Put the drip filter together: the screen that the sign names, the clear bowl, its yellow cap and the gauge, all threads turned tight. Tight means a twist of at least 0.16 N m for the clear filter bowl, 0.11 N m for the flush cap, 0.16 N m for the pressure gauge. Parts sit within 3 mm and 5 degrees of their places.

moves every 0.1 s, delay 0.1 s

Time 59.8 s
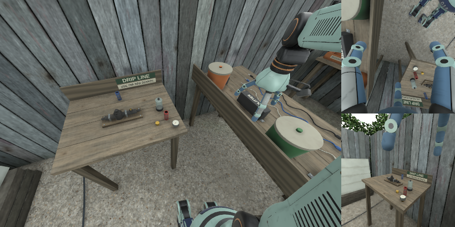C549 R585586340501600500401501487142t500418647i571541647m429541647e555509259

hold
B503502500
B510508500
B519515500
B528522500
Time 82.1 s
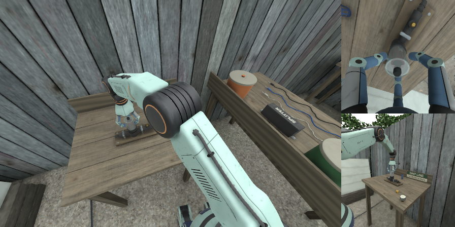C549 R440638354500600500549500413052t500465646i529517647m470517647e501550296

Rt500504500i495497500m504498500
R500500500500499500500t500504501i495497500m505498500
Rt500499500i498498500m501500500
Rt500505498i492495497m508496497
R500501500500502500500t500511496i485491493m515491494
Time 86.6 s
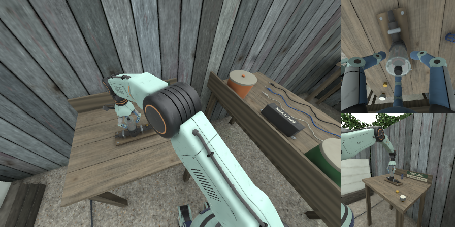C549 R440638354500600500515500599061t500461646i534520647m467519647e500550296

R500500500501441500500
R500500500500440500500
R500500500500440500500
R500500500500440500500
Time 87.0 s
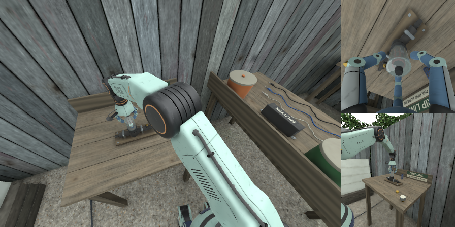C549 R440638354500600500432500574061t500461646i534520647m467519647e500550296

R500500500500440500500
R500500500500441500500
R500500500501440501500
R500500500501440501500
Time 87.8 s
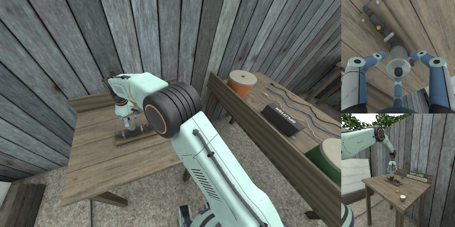C549 R440638354500600500444500417061t500461646i534520647m467519647e501550296

R500500500501441500500
R500500500501442500500t500505500i495497500m504498500
R500500500501447500500
R500500500500457500500t500505500m504498500
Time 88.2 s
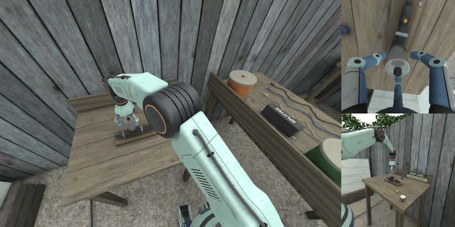C549 R440638355500600500535500407055t500465646i531518647m469518647e500550296

R500500500500475500500t500505500i495497500m504497500
Rt500505500i495497500m504497500
Rt500499500m504498500
Ri495497500m500500499
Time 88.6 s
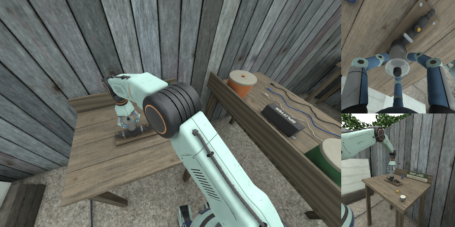C549 R440638355500600500555500417048t500468647i526515647m471516647e500550296

R500500500500502500500t500507498i493496497m507496497
R500500500500513500500t500514496i486492494m515492494
R500500500500528500500t500518494i480489490m521488491
R500500500500543500500
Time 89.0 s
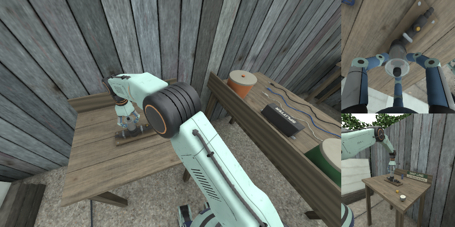C549 R440638354500600500537500407045t500469646i525514646m473517646e500550296

R500500500499553500500m519487492
R500500500499558500500t500515495
R500500500500559500500
R500500501500559500500
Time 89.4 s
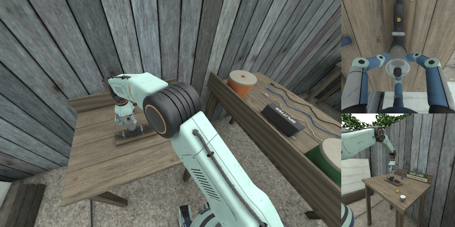C549 R440638354500600500466500406044t500470646i525514646m473517646e501550296

R500500501499559500500
R500500501499560500500
R501500501499560500500
R501500501499559500500i480491491m518486492
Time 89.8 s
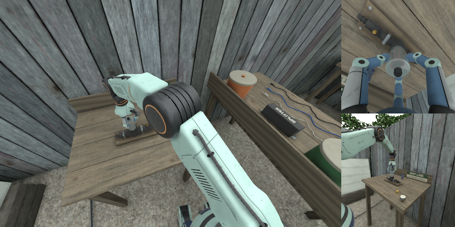C549 R440639354500600500406500467044t500470646i525514646m474517646e501550296

R501500502499559499500
R501500502500559499500
R501500501500559500500
R502500501500559500500
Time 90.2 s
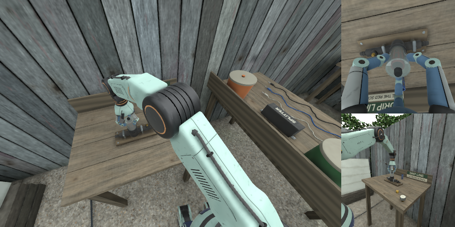C549 R440639354500600500414500552044t500470646i525515646m474517646e500550296

R502500501499560500500i478490491
R502500501499560500500i479491491
R503500501499559500500
R503500501500560500500
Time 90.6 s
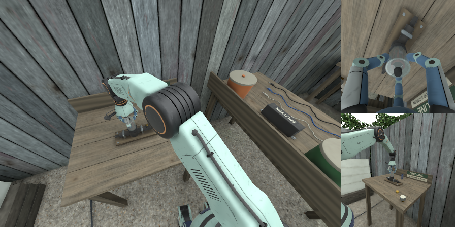C549 R440639354500600500497500600044t500470646i526515647m474517646e500551296

R503500500500559500500
R502500500499559500500i478492490m517486492
R502500500499559500500
R502500500499559499500
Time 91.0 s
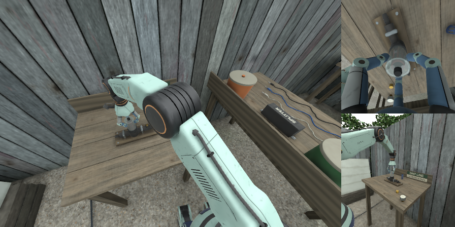C549 R440639355499600500576500565044t500469646i525514646m474517646e500551296

R502500499499559499500
R502500499500559500500
R502500499500558500500
R501500499500549500500
